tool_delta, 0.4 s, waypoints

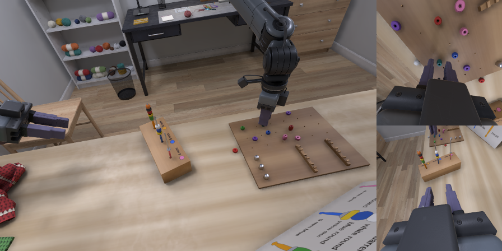R -360 321 348, 83 52 19, 22 0 -98, 30. L 212 470 480, -1 100 0, -51 0 -86, 26. Base. Camera 512, -7 70 71, 99 10 0

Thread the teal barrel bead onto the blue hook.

R500500500 L500500517500501500500 B500500500
